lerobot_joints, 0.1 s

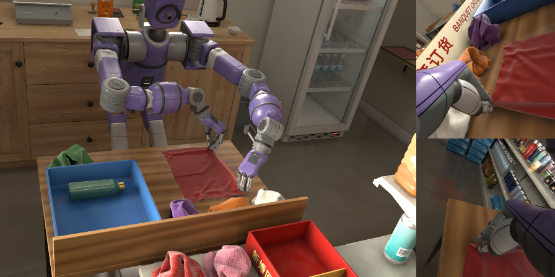R joints 113 11 -93 106 56 -58 41, 427 164 34, 0 -1 -100, 47 88 -1, 0, tips 14 37 125, 22 48 125, 4 48 126, -13 47 122. L joints 115 29 -88 48 111 -54 -42, 698 161 34, 0 0 -100, -61 79 0, 0, tips 14 -39 125, 19 -50 125, 5 -48 126, -12 -46 122. Torso joints 337. Base. Camera 1686 -533 927, -75 40 -52, 38 91 16
{"right_j1.pos": 113.0, "right_j2.pos": 10.8, "right_j3.pos": -93.4, "right_j4.pos": 105.6, "right_j5.pos": 56.5, "right_j6.pos": -58.0, "right_j7.pos": 40.5, "right_grip.pos": 0, "right_thumb_x.pos": 13.7, "right_thumb_y.pos": 37.3, "right_thumb_z.pos": 125.3, "right_index_x.pos": 22.1, "right_index_y.pos": 48.0, "right_index_z.pos": 124.9, "right_middle_x.pos": 4.1, "right_middle_y.pos": 47.9, "right_middle_z.pos": 125.9, "right_ring_x.pos": -12.8, "right_ring_y.pos": 46.9, "right_ring_z.pos": 121.9, "left_j1.pos": 114.6, "left_j2.pos": 28.8, "left_j3.pos": -88.4, "left_j4.pos": 47.6, "left_j5.pos": 110.6, "left_j6.pos": -54.3, "left_j7.pos": -42.5, "left_grip.pos": 0, "left_thumb_x.pos": 14.0, "left_thumb_y.pos": -39.4, "left_thumb_z.pos": 125.0, "left_index_x.pos": 19.0, "left_index_y.pos": -50.0, "left_index_z.pos": 125.4, "left_middle_x.pos": 4.8, "left_middle_y.pos": -47.9, "left_middle_z.pos": 126.0, "left_ring_x.pos": -12.4, "left_ring_y.pos": -46.5, "left_ring_z.pos": 121.6, "t1.pos": 337.4, "forward.pos": 0.0, "left.pos": 0.0, "turn_left.pos": 0.0}

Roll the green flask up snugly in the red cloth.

{"right_j1.pos": 112.6, "right_j2.pos": 8.6, "right_j3.pos": -94.1, "right_j4.pos": 103.5, "right_j5.pos": 55.9, "right_j6.pos": -57.4, "right_j7.pos": 41.1, "right_grip.pos": 0, "right_thumb_x.pos": 17.3, "right_thumb_y.pos": 58.4, "right_thumb_z.pos": 117.5, "right_index_x.pos": 19.7, "right_index_y.pos": 37.1, "right_index_z.pos": 120.5, "right_middle_x.pos": 4.8, "right_middle_y.pos": 42.0, "right_middle_z.pos": 122.9, "right_ring_x.pos": -12.7, "right_ring_y.pos": 46.7, "right_ring_z.pos": 121.8, "left_j1.pos": 113.8, "left_j2.pos": 29.2, "left_j3.pos": -87.5, "left_j4.pos": 45.8, "left_j5.pos": 111.3, "left_j6.pos": -54.9, "left_j7.pos": -45.1, "left_grip.pos": 0, "left_thumb_x.pos": 16.8, "left_thumb_y.pos": -60.0, "left_thumb_z.pos": 117.2, "left_index_x.pos": 19.3, "left_index_y.pos": -37.9, "left_index_z.pos": 120.5, "left_middle_x.pos": 4.6, "left_middle_y.pos": -42.0, "left_middle_z.pos": 122.4, "left_ring_x.pos": -12.5, "left_ring_y.pos": -47.0, "left_ring_z.pos": 121.7, "t1.pos": 337.9, "forward.pos": -0.1, "left.pos": 0.1, "turn_left.pos": 0.0}
